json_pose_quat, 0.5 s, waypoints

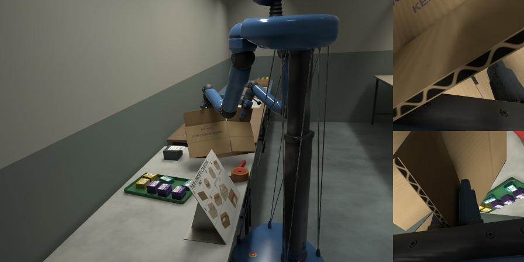R 382 -154 304, 18 40 -90, -90 44 2, 10. L 537 -3 282, 1 1 -100, 100 4 1, 87. Base. Camera -817 1428 850, 69 -66 -30, -71 -71 -7
{"right": {"position": [0.382, -0.154, 0.304], "rotation": [0.185, -0.513, 0.828, 0.127], "gripper": 0.010}, "left": {"position": [0.537, -0.003, 0.282], "rotation": [0.003, -0.691, -0.722, -0.007], "gripper": 0.087}, "base": [0.000, 0.000, 0.000]}

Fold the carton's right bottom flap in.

{"right": {"position": [0.382, -0.153, 0.305], "rotation": [0.189, -0.550, 0.806, 0.110], "gripper": 0.000}, "left": {"position": [0.535, -0.003, 0.367], "rotation": [-0.140, -0.685, -0.713, -0.053]}}
